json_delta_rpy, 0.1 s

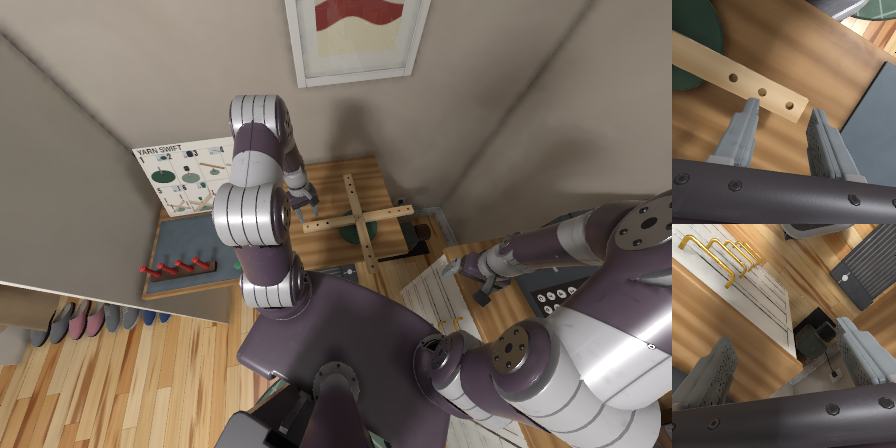R 325 -229 244, -1 1 -100, 0 100 1, 94. L 370 302 162, -14 -19 -97, -79 61 0, 46. Base. Camera 35 28 876, 43 20 -88, 42 -91 -1

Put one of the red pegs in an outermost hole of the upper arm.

{"right": {"position": {"x": 0.1, "y": 0.4, "z": 0.1}}, "left": {"position": {"x": -17.5, "y": 15.6, "z": 3.6}, "rotation": {"roll": -0.4, "pitch": 0.5, "yaw": 2.9}}}
